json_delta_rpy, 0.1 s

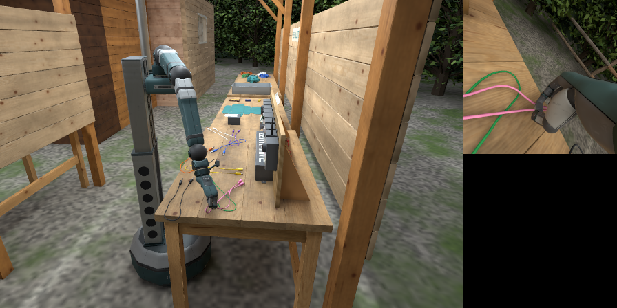R 253 -634 859, 0 2 -100, 27 -96 -2, 0, tips 18 41 107, 19 54 108, 6 45 62. Base. Camera 199 -1582 1509, 13 91 -39, 99 -14 1

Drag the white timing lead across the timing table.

{"arm": {"position": {"x": 2.4, "y": 3.1, "z": -2.5}, "rotation": {"roll": 0.0, "pitch": 0.1, "yaw": 0.6}}}
